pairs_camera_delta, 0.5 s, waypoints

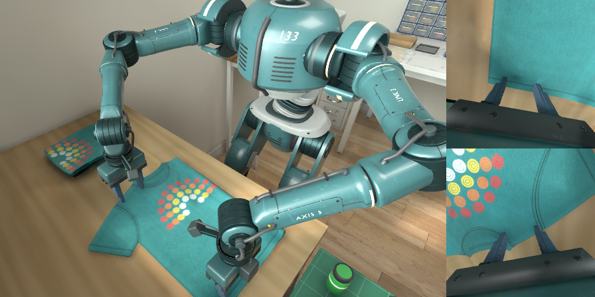R -259 120 759, -1 76 65, -64 49 -59, 55. L 21 279 571, -1 77 64, 66 -48 58, 55. Base. Camera 1390, 0 -77 -64

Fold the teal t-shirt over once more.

R: position x=+1 y=+13 z=+10 rotation rx=+0.1 ry=+0.0 rz=+0.0 | L: position x=+0 y=+14 z=+11 rotation rx=+0.0 ry=-0.1 rz=+0.0
